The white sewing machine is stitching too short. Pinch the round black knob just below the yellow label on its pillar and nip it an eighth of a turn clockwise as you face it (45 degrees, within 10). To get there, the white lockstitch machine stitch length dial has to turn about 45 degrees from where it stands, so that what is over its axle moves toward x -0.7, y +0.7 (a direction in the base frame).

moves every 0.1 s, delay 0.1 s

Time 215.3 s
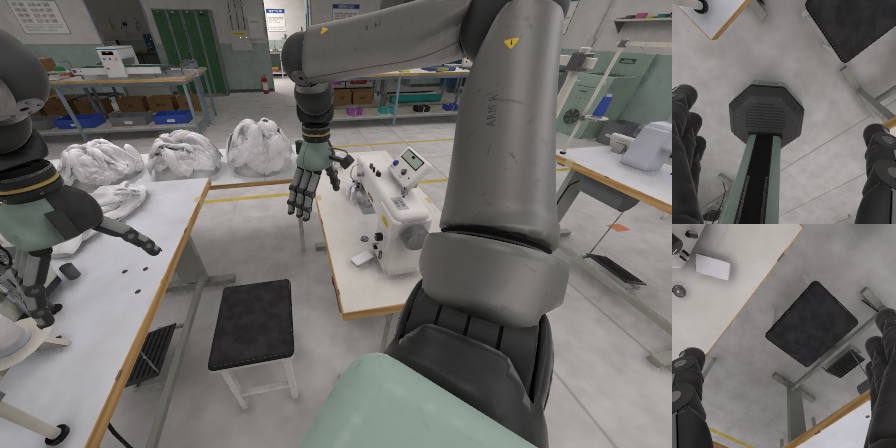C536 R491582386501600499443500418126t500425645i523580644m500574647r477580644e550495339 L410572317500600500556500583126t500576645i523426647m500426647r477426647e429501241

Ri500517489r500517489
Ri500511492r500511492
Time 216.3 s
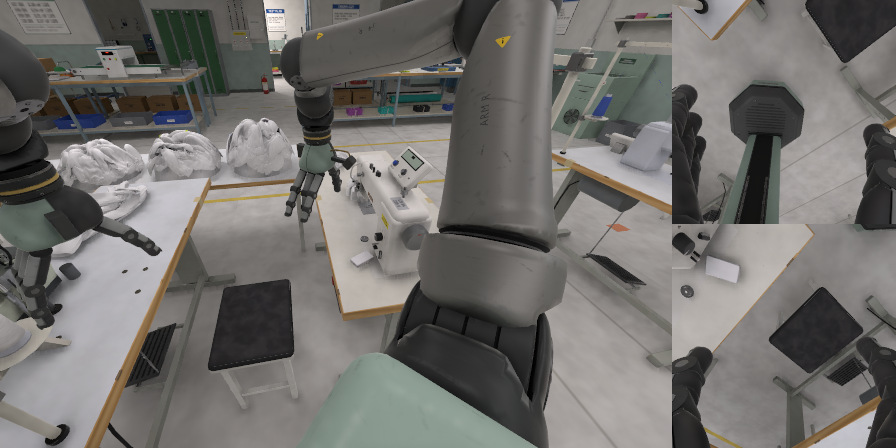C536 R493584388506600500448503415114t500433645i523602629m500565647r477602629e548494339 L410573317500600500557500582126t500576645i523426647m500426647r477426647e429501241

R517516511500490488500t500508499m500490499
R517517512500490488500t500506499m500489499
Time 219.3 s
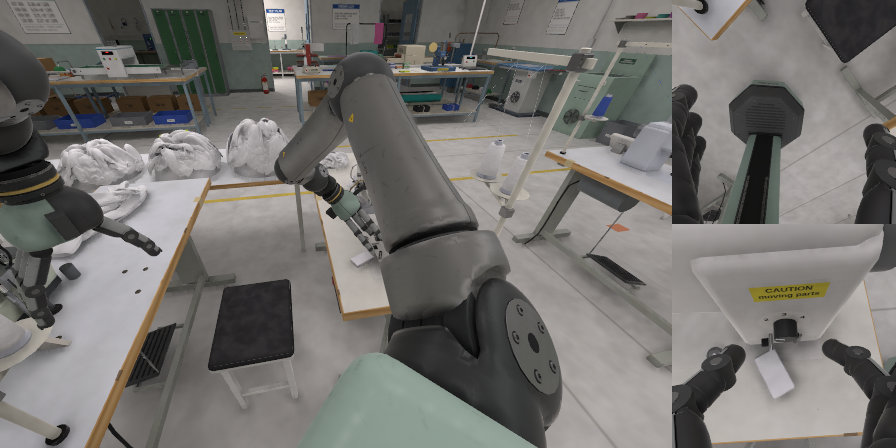C536 R527619407568573509517497402062t500459645i523603629m500539647r477603629e511516354 L410573317500600500557500582126t500576645i523426647m500426647r477426647e429501241

R513515500500499500500t500510500m500490500
R515519500t500505500m500495500
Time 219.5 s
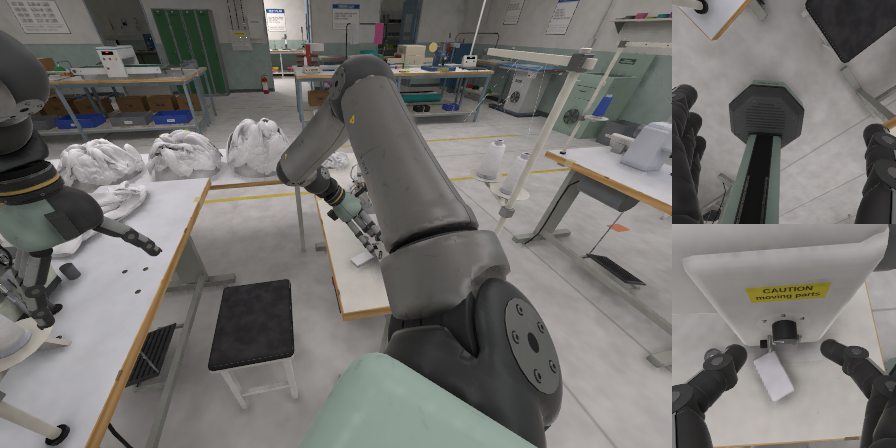C536 R528621407568573509517497402057t500461645i523603629m500536647r477603629e512517355 L410573317500600500557500582126t500576645i523426647m500426647r477426647e429501241

R513518499t500505500m500495500
R510516499t500503499m500496499
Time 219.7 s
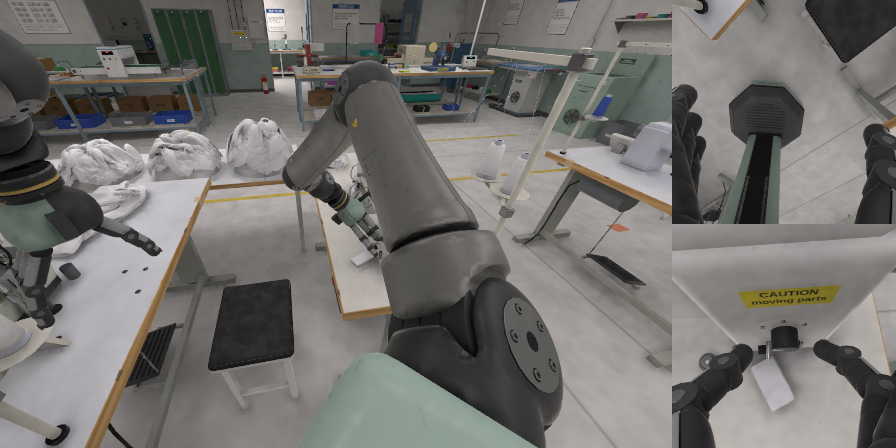C536 R531625407568573510518497402047t500466645i523603629m500531647r477603629e514519356 L410573317500600500557500582126t500576645i523426647m500426647r477426647e429501241

R506511499t500508498i500498502m500488497r500498502
R504506499t500503500i500500499m500498500r500500499
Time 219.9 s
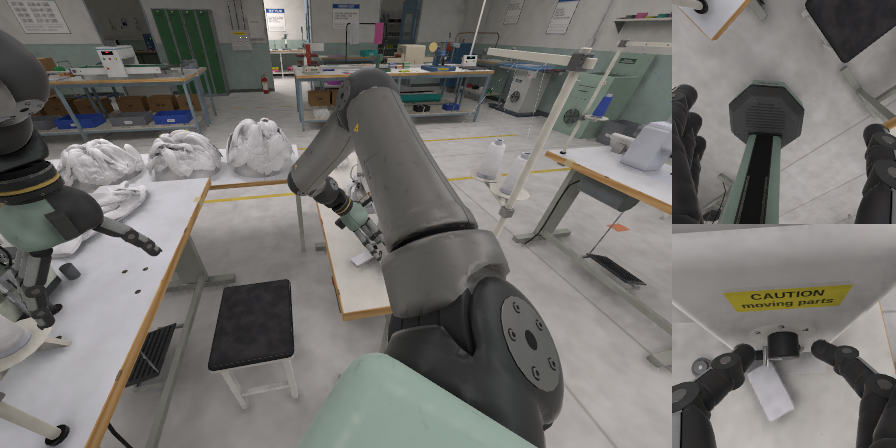C536 R533629407568573510518496402044t500468645i523603629m500529647r477603629e514521357 L410573317500600500557500582126t500576645i523426647m500426647r477426647e429501241

R502502499t500504500m500497501
Rt500504501i500501499m500498502r500501499
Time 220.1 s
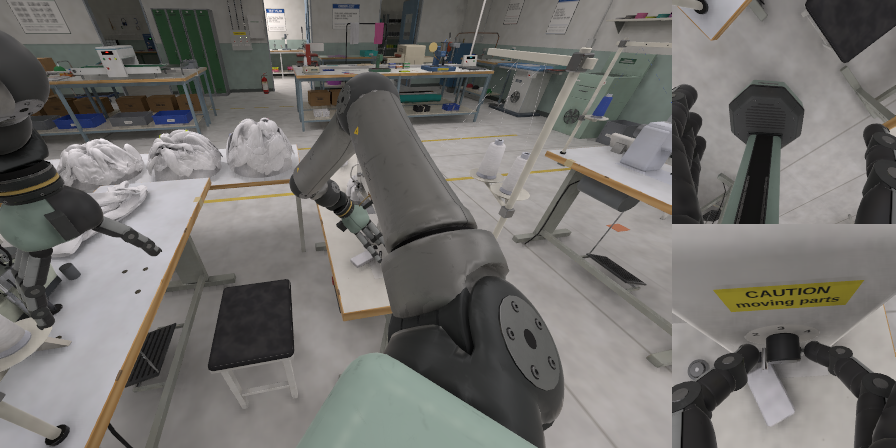C536 R534631407568573510518496402034t500471644i523602630m500523645r477602630e515523358 L410573317500600500557500582126t500576645i523426647m500426647r477426647e429501241

hold
Rt500505500m500495500
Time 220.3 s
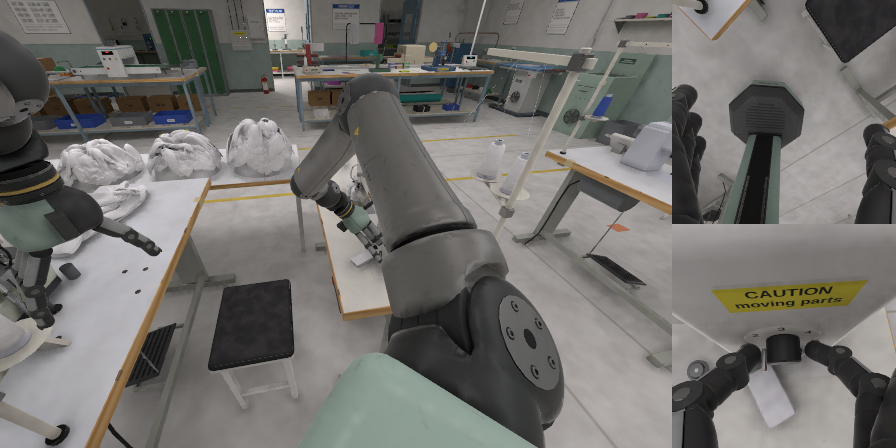C536 R534631407568573510518496402034t500473645i523599632m500524647r477599632e515523358 L410573317500600500557500582126t500576645i523426647m500426647r477426647e429501241

Rt500505500m500494500
Rt500505500m500494500
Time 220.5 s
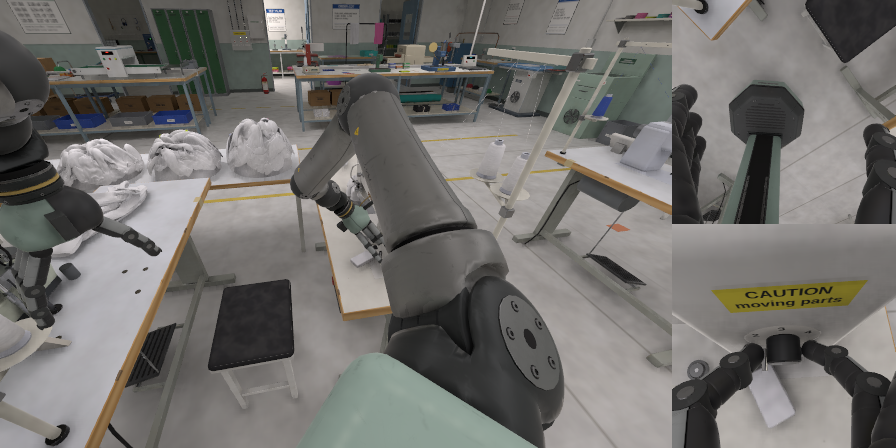C536 R534631407567573510518497402029t500475645i523600631m500521647r477600631e515523358 L410573317500600500557500582126t500576645i523426647m500426647r477426647e429501241

Rt500505500m500499500
Rt500504499m500492497
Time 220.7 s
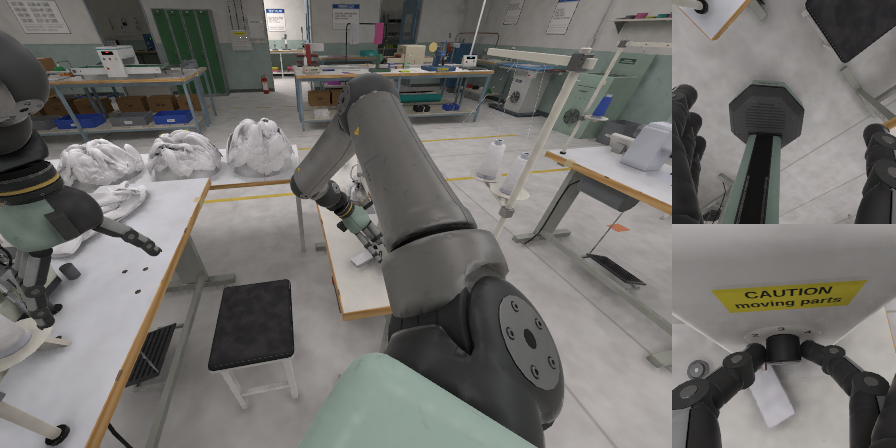C536 R534631407567573510518497402025t500477645i523601631m500520648r477601631e515523358 L410573317500600500557500582126t500576645i523426647m500426647r477426647e429501241

Rt500510496i500499501m500483493r500499501
Rt500515494i500495504m500475489r500495504
Ri500493506r500493506
Ri500493506m500476490r500493506
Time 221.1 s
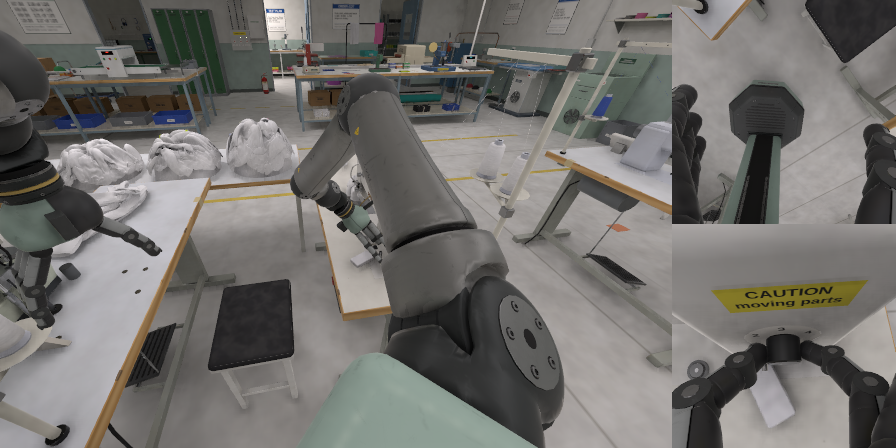C536 R534631407567573510518497402022t500479645i523599632m500519647r477599632e515523358 L410573317500600500557500582126t500576645i523426647m500426647r477426647e429501241

Ri500494505r500494505
hold
